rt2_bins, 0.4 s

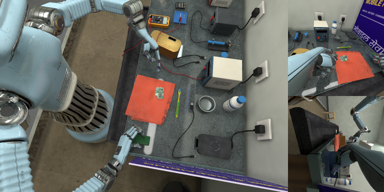R 478 -173 20, 75 13 -65, -12 99 5, 47, tips 16 57 128, 25 121 128, 7 120 128, -11 112 122, -28 115 106. L 448 200 126, -38 -63 -68, -91 13 39, 0, tips 34 -119 86, 32 -167 127, 6 -62 69, -9 -58 63, -21 -58 56. Camera 520 -213 889, -6 29 -95, 99 16 -1

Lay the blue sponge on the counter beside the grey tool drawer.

0 128 128 128 128 128 128 48 129 117 127 128 140 127 128 141 127 128 149 127 128 145 128 128 128 128 128 128 128 255 128 128 128 128 128 128 128 128 128 128 128 128 128 128 128
